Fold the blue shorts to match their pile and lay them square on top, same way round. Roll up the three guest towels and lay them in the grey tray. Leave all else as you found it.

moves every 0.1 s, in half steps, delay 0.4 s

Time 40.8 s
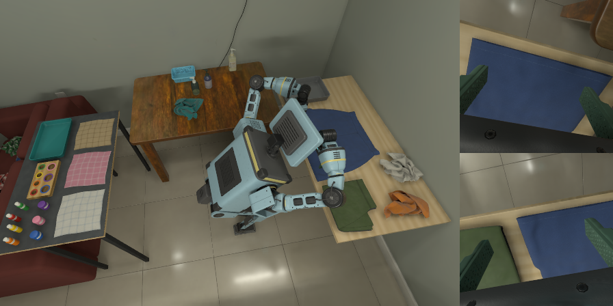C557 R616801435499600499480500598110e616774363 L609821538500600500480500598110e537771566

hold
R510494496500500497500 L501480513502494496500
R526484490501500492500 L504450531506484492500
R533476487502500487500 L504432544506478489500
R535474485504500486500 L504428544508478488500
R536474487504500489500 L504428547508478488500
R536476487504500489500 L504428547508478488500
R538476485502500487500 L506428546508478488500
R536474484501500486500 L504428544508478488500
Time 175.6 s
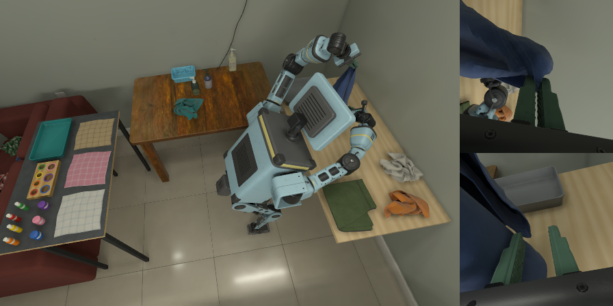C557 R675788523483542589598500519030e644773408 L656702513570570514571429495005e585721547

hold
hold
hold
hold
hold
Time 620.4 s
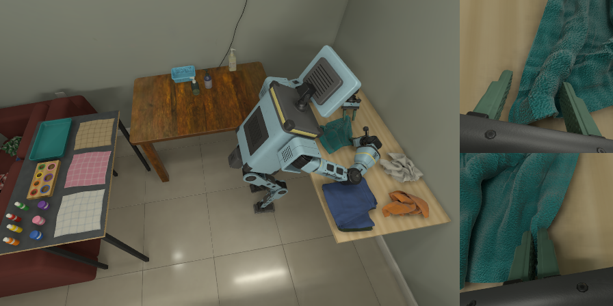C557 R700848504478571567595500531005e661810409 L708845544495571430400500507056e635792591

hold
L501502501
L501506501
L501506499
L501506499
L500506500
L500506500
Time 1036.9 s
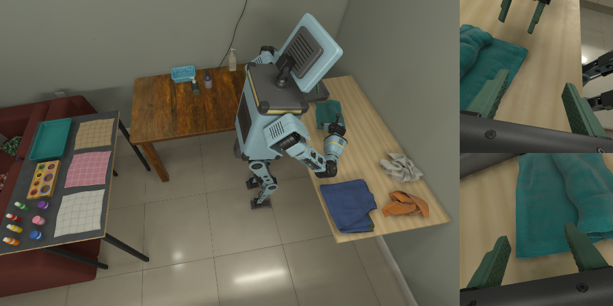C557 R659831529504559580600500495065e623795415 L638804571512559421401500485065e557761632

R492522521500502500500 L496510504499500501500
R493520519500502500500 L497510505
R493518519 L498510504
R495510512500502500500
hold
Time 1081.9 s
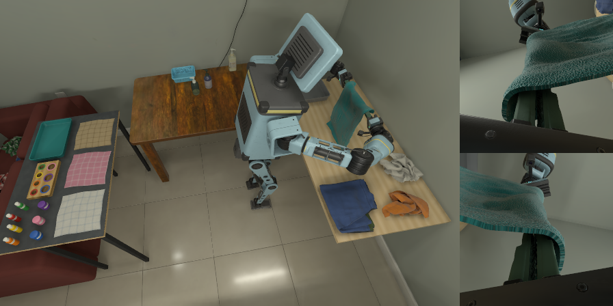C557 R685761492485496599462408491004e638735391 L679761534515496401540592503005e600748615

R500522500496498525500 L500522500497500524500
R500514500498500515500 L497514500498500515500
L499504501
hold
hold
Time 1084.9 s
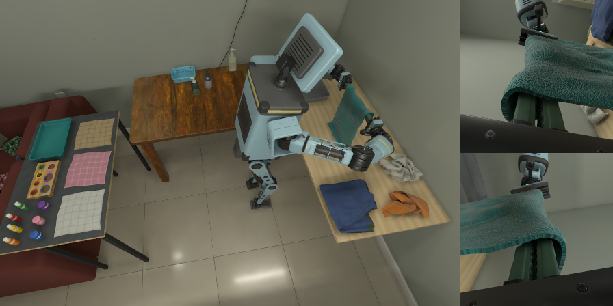C557 R688765493485497599493400496004e640735394 L682766534515497401508600498005e603748613

R517472501502500496500 L515472502502500496500
R515472502500500494500 L515472502500500497500
R515472502 L517472504500498497500
R518468503500500497500 L520468504500498497500
R520466501 L520466504
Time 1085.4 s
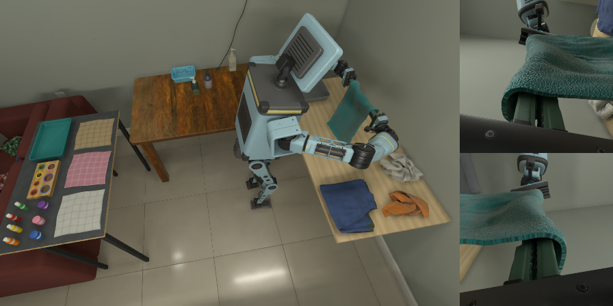C557 R692759494485497599490401495004e641733397 L686759535515497401511599499005e605745611

R515472502 L515472502
R508484501500500503500 L507484502499500501500
R496502498500500506500 L494504500498500504500
R483518496499500508500e495498488 L482520497499500508500
R472532495499500508500 L473530497498500510500
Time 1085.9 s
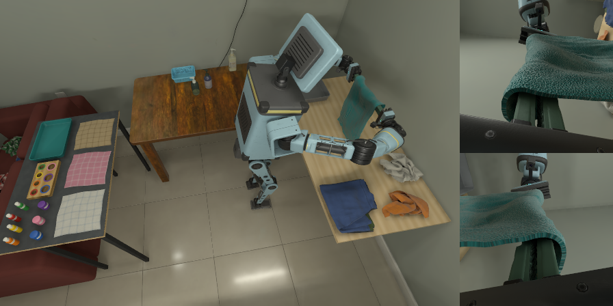C557 R697750494484497599487401495004e642730400 L691750536516497401514599499005e607742609

R466536495499500508500 L468536497498500510500
R468540494499500511500 L468540497499500511500
R469536495498498513500 L468536497499502511500
R471536494495498512500 L470536497498502513500
R472536495495500512500 L472536495499500514500
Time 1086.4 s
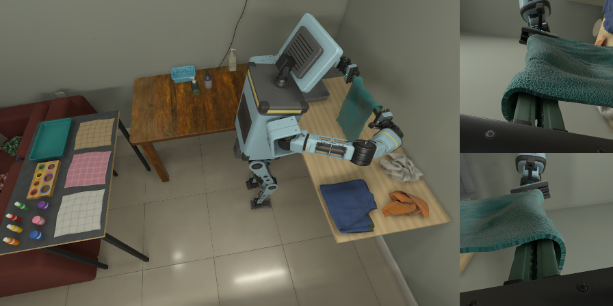C557 R693754494485497599493400495004e641729398 L687754535516496401508600497005e606742610

R473536494496500514500 L472536495500500516500
R472536495498500515500 L472534495499500514500
R472536495496500514500 L473536497499500514500e488504511
R472538495496500514500 L472538498499500517500
R472536495496498514500 L470536497499502517500
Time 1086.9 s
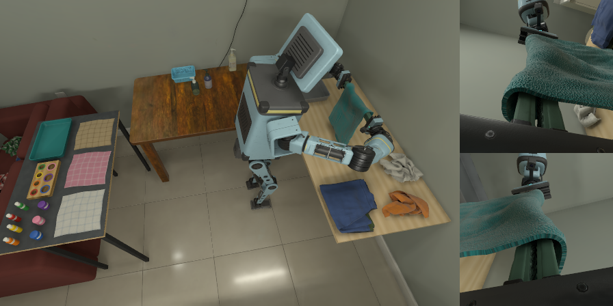C557 R685764492485498599504400498004e639732393 L678764534516497401496600497005e601746615

R472536495498498515500 L470538497499500514500
R472538495496500517500 L470538497499500514500
R471538494495500515500e496506493 L469538495499502517500
R471536494496500514500e498504494 L469536495499500517500
R470536497498500515500e498510494 L470536497500500516500
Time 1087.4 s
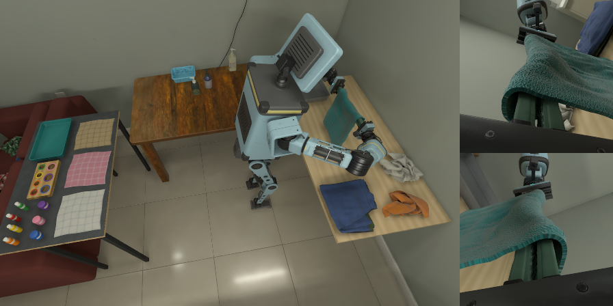C557 R677774491485499599518402502004e638736389 L670774532516499401482598496005e597748618

R469538495496500517500e496514493 L470538497499500517500
R471536494495500518500 L469536495499500517500e493500504
R471538494495500518500 L469536495500500518500e497494503
R471536494495500518500 L470534497500500518500e496500504
R469538495495500518500 L469538495499500520500e493508504
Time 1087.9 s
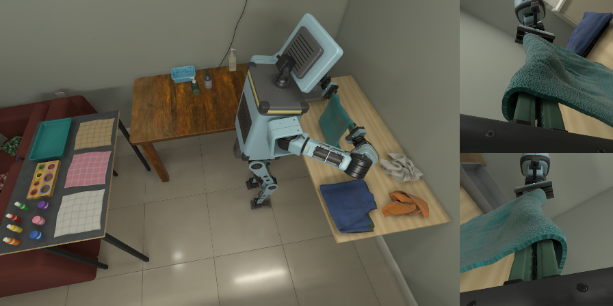C557 R669784490485500599532405505004e637739387 L662784531516500401468594495005e593751620

R469536495496500517500 L469536495499500520500
R469534495496500517500 L469534495499500517500
R469536495495500518500 L469536495499500517500
R471534494495500518500 L470536497500500518500
R472534495496500517500 L470534497500500518500
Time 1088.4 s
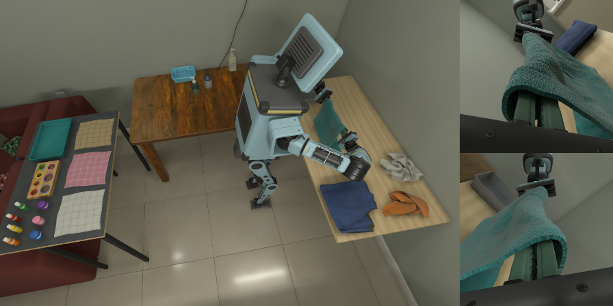C557 R660795488485502599547412509004e636742385 L654795530516502401451587494005e591752621

R472536495496500517500 L470534497499500517500
R472534495496500517500 L470534497499498517500
R472532495495502515500 L470532497500498518500
R472534495493502517500 L470534497502500517500
R472534495490502516500 L473534497505500517500
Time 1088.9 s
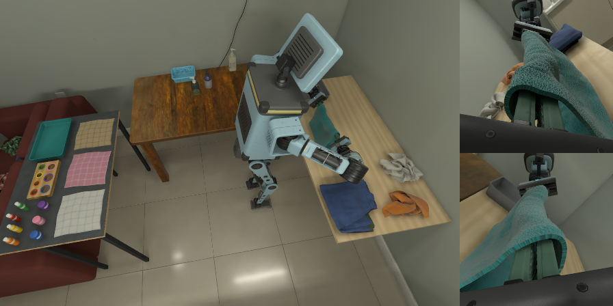C557 R652804487485504599561422513004e635747384 L645804528515504401438578493005e589755622

R472534495489502515500 L472534495506498519500
R473532494488502513500 L473532497507498517500
R473534494486502515500 L472534495507498517500
R475532496486502515500 L475532496507498517500
R475532496488502513500 L475530496509498516500
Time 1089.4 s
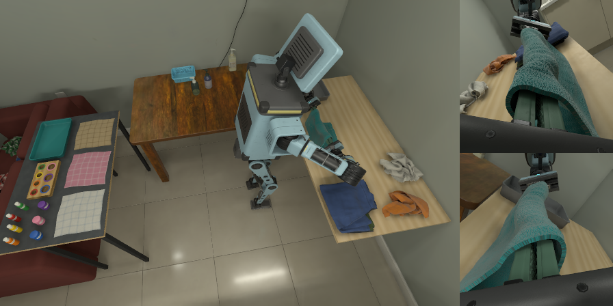C557 R644814486486508599572433516004e634751384 L638813527516508402426567494005e587758622

R476532497488502513500 L476528497509498516500
R478530496489502515500 L477530499509498516500
R480528496488502513500 L480530499508498515500
R483528496488502511500 L482528497508498515500
R490518498 L489518499
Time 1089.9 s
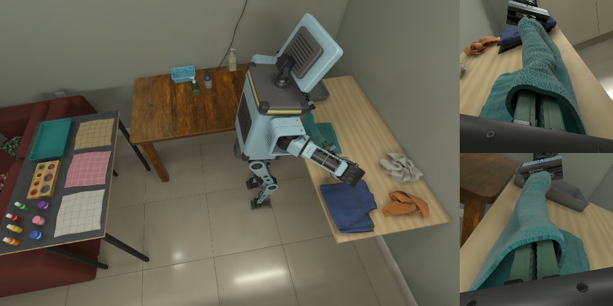C557 R637823485486518597580445522004e633752383 L630822526516518403416555496005e588758622

R497506500497500503500
R500500500
hold
hold
hold
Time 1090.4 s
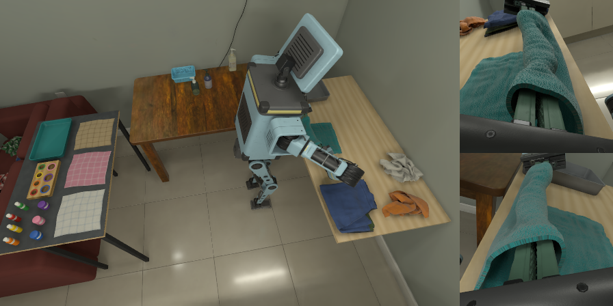C557 R632829484485525596585455525004e633754384 L626829525515525404411545498005e590757621

hold
R496508498496500498500 L496508501507500502500
R490516498490500498500 L490518501511500504500
R487522498486500499500 L487524498514500504500
R485526498483500499500 L486528499515500502500
R485528498482500497500 L484528500518500503500
R483530499482500497500 L483530499518500503500
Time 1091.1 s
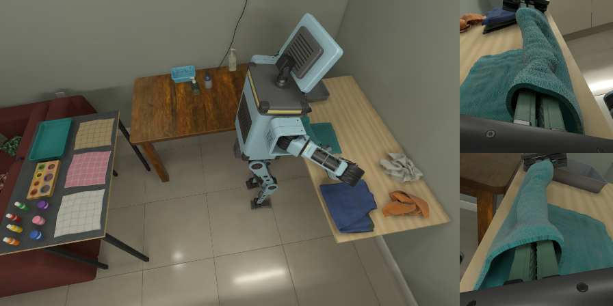C557 R632830484485528595585454526004e633754384 L625830525515528405411545499005e590757621

R483528496482500497500 L483528499518500503500
R483526496485500498500 L483526499517500504500e512494492
R486522496486500499500 L486522499515500502500e515492492
R489520496487500498500 L487518501513500502500
R493512495492500499500 L491512502
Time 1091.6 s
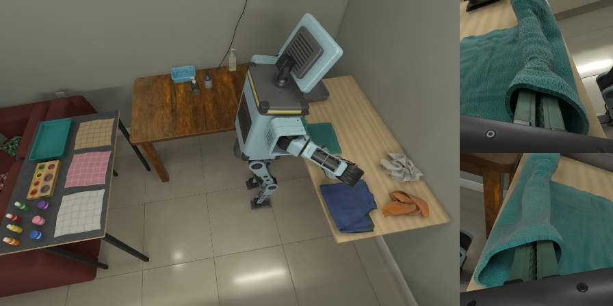C557 R627838484486542589584457533004e633755384 L621838525514542410410543506005e591757620

hold
L499500501
R501500499
R500500500500500500500
hold
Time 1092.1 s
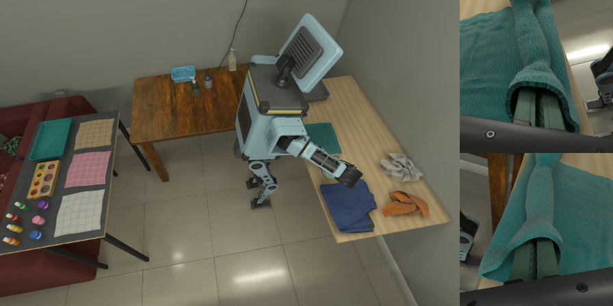C557 R624842483487551585584460537004e632757384 L618842524514551415409540510005e592757619

hold
hold
R500500500
hold
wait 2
R501500499500500500510
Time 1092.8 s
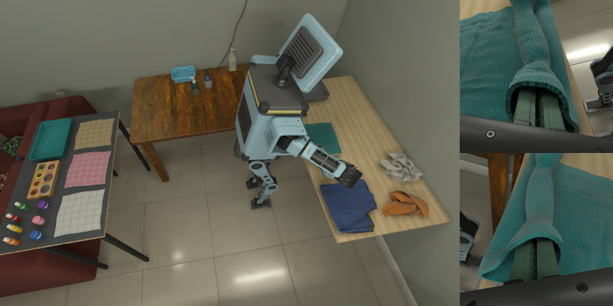C557 R624842483487551585584460537004e632757384 L618842524513551415409540510005e592757619

R501500499500500500507
hold
hold
hold
L500500500501502501500
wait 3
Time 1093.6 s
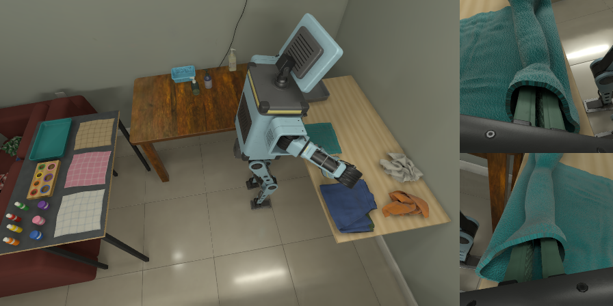C557 R624842483487551585584460537011e632757384 L618842525514551415409540510005e592757619

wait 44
R502498496
R502496490
R502494485
R504492483
R503492482
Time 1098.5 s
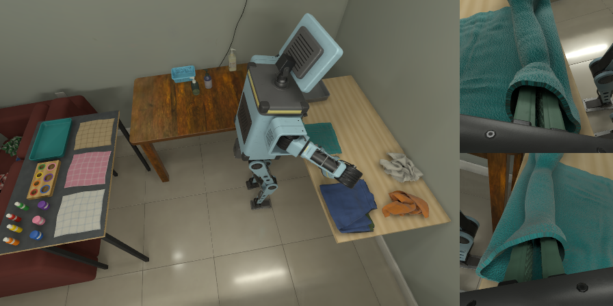C557 R624842483487551585584460537011e632757384 L618842524513552415409540511005e593756619

R503492479
R503490479
R503490479
R503490479
R504490478
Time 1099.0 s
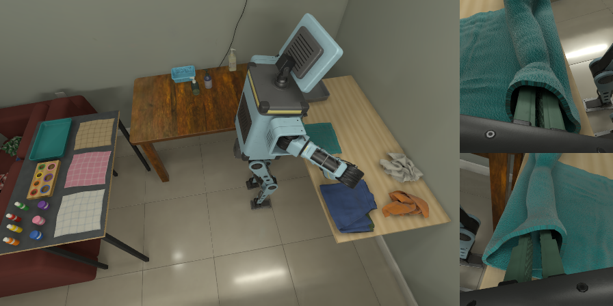C557 R625840478487551585584460537011e632753381 L618842524513552415409540511005e593756619

R501490477
R503490479e487488482
R504492480e483494478
R503492482e486494481 L500500500
R501494483e488494484
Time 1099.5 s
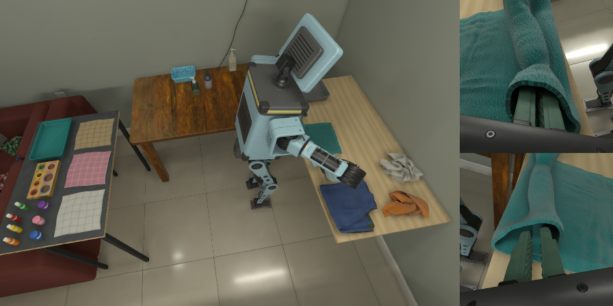C557 R626838473487551585584460537011e631748379 L618842524513552415409540511005e593756619

R502494487e490494485
R502496493e492496491
R500498497e497498497
Re499498499
hold
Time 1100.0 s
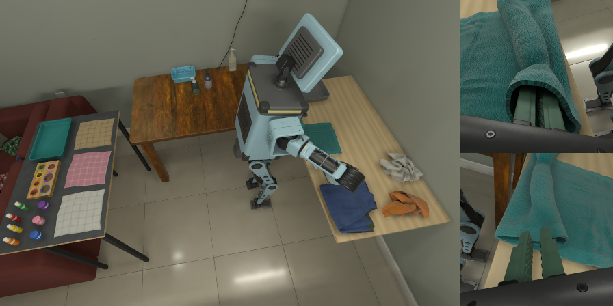C557 R627835468487551585584460537011e627746374 L618842525513552415409540511005e593756619

R501500501499500499505
R500500500503486476500
R500500500508462440508
R500500497511450416500
R501500499513446409506
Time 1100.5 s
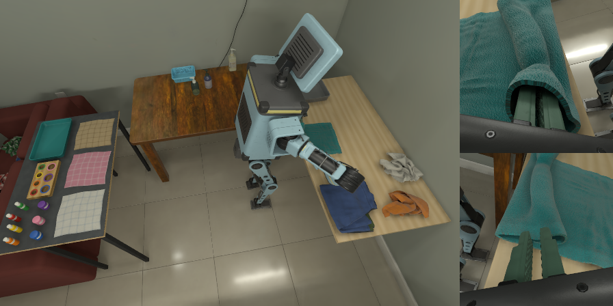C557 R627835467487551585584460537011e626745373 L618842525513552415409540511005e593756619

R500500500513444409500
R500500500513444409505
R500500500513446409500
R499500499513446409505
R499500499513446412500
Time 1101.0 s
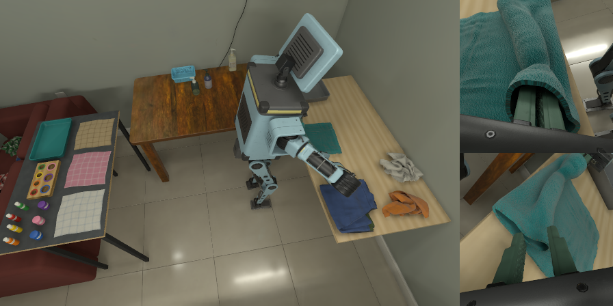C557 R627835467487552585523418553027e623749370 L618842525513552415409540511005e593756619

R500500500513446412505
R501500499511446410500
R501500499511446410505
R500500500513444409500
R500502500514444410505
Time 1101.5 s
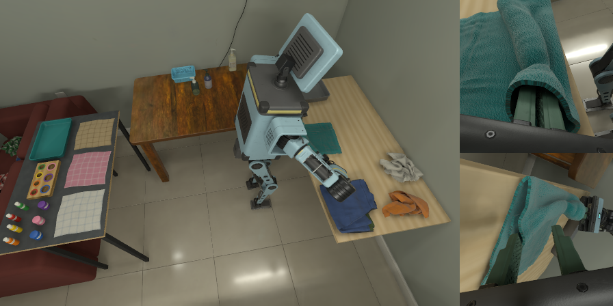C557 R627835467487551585429435528042e618753366 L618842525513552415409540511005e593756619

R500500500513446412500
R500500500511446410505
R499500499513446409500
R499500499514446410506
R500500500513446412500
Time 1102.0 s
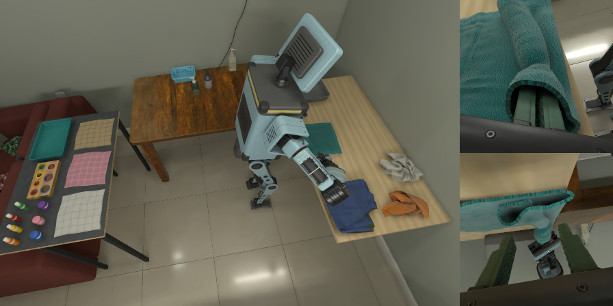C557 R627835467487551585404514476052e612759363 L618842525513552415409540511005e593756619

R500500500511444410505
R500500500513444409500
R500500500513444409505
R500502500513446409500
R500500500514446410505
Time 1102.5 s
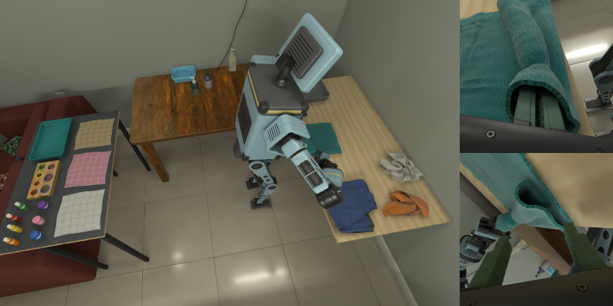C557 R627835467487552585470579447068e607764361 L618842525513552415409540511005e593756619

R500500500513444412500
R500500500513444412500
R500500500510460433500
R500500500505482469500
hold
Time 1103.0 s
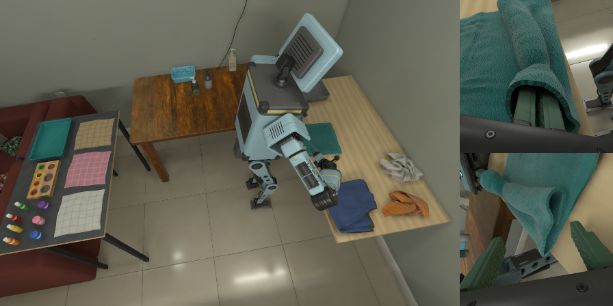C557 R627835467487551585566569468078e602768360 L618842525513552415409540511005e593756619

hold
R501500507500498497500
R502500511502494493500
R502500514502490490500
R500502516501490489500
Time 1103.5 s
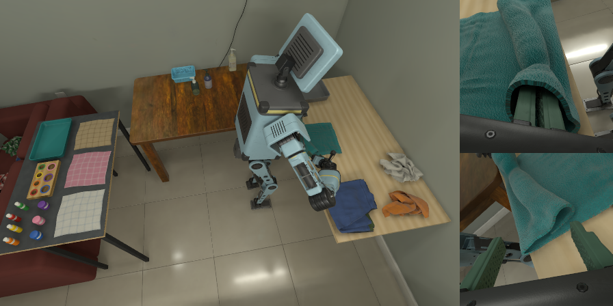C557 R627835467487551585592538491078e600771360 L618842525513552415409540511005e593756619

R502502517501490486500
R503502519502488485500
R503502519502486485500e518508514
R503504521502486485500
R501504523502486485500
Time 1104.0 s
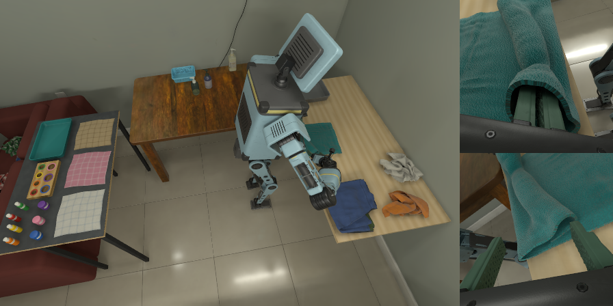C557 R627835470485552584595530498078e602772362 L618842525513552415409540511005e593756619

R500504521501486483500
R502504520503486482500
R503506521504486483500
R501508523502486485500
R501508523501488489500
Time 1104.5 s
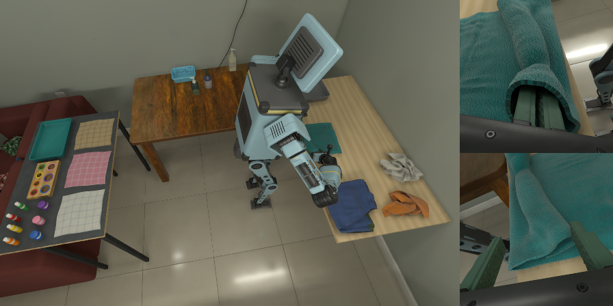C557 R628836476482552584598515512078e606775366 L618842525513552415409540511005e593756619

R501510523499490493500
R500516521
R500518518499496501500
R499520517499496501500
R499518514499496499500
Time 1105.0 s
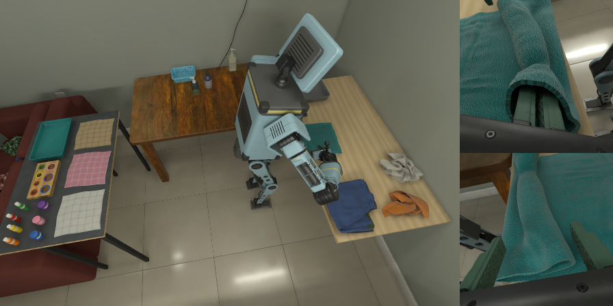C557 R628838482479553582597501524078e609779371 L618842525513552415409540511005e593756619

R499518508
R500518506
R498516504
R500510503
hold
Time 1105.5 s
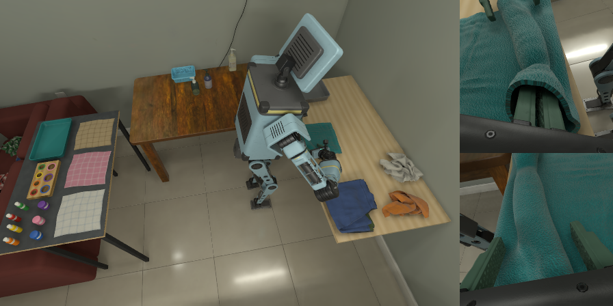C557 R628843487476554581596501528078e612783377 L618842525513552415409540511005e593756619

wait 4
R501500499500500500490
hold
R500500500
hold
R500500500500500500489
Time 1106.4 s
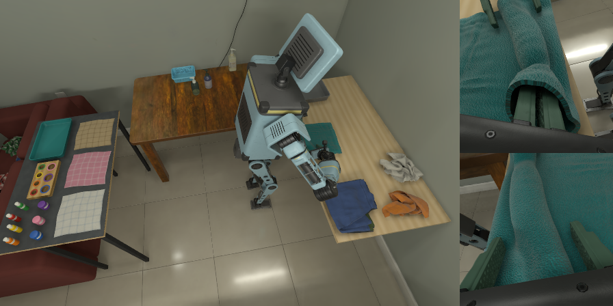C557 R628846488476554580596501528078e612785378 L618842525513552415409540511005e593756619

hold
hold
hold
R500500500500500500490
hold
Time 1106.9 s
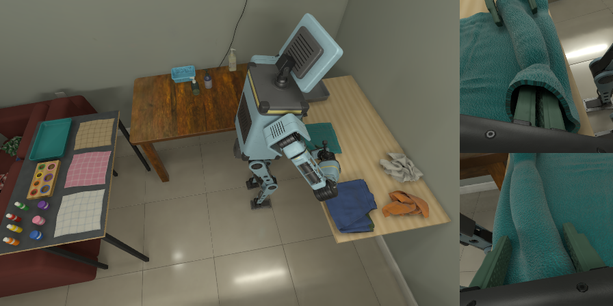C557 R628845488476554581596501528057e612785378 L618842525513552415409540511005e593756619

hold
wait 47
R500500500500500500490
hold
hold
R500500500500500500497
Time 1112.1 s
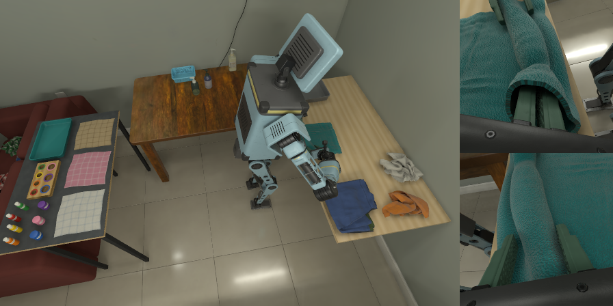C557 R628845488476554581596501528047e612785378 L618842525513552415409540511005e593756619

hold
hold
R500500500500500500490
R500500500500500500490
hold
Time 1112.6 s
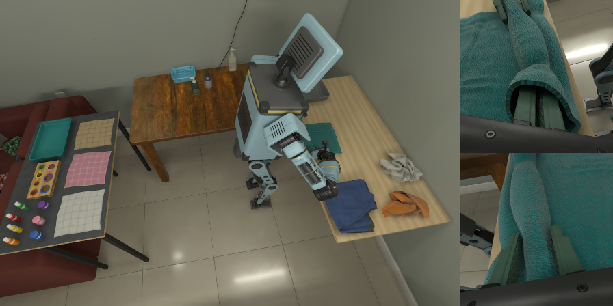C557 R628845488476554581596501528034e612785378 L618842525513552415409540511005e593756619

hold
R500500500500500500490
hold
hold
hold
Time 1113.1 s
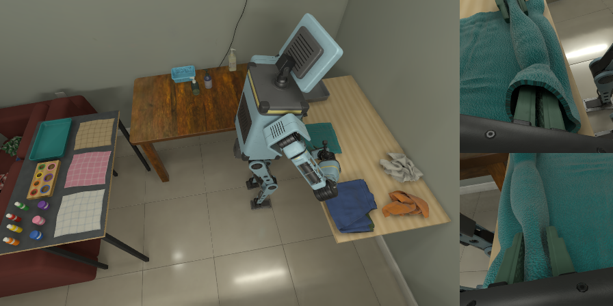C557 R628845488476554581596501528025e612785378 L618842525513552415409540511005e593756619

R500500500500500500491
R500500500500500500491
R500500500500500500493
R500500500500500500493
R500500500500500500493
hold
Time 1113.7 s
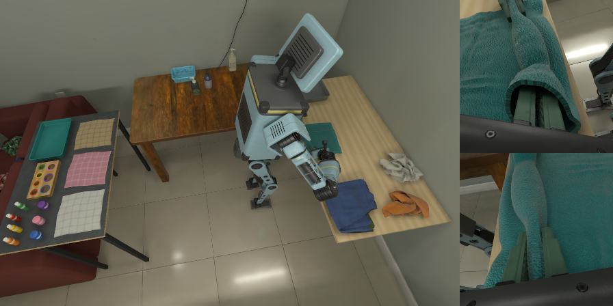C557 R628845488475554581596501529015e612785378 L618842525513552415409540511005e593756619

hold
hold
hold
L500500500500500500510
L500500500500500500506
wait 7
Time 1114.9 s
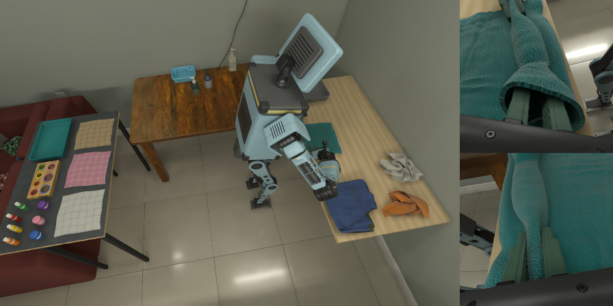C557 R628845488475554581596501529015e612785378 L618842525513552415409540511015e593756619

hold
L499500501
L500498506
L499494511
L498492515
L496494517
L497494518
L497490521500500497500
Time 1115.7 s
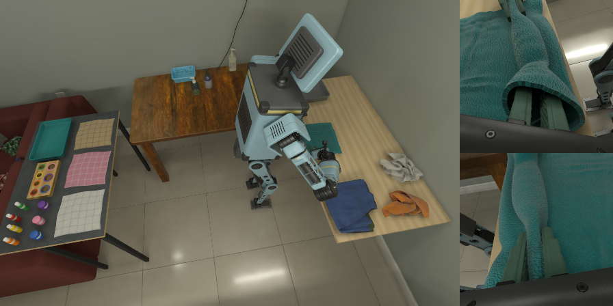C557 R628845488475554581596501529015e612785378 L618842525513552415409540511011e593755619

L496490522502504493500
L496490522502506490500
L496490522502508487500
L497490521502508487500
L496492520502508487500
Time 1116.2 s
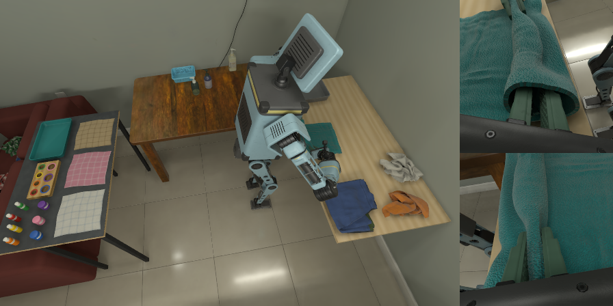C557 R628845488475554581596501529015e612785378 L617840531513552415410541511011e591752622

L496490520501508489500
L497492518502508490500
L499494517502506490500
L499494514501504492500
L499494511500504494500
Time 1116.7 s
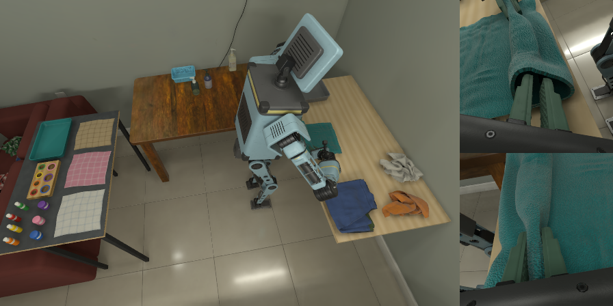C557 R628845488475554581596501529015e612785378 L616837536513552415416551518011e587747624

hold
hold
hold
L499500501505522463506
L499500501512544426511
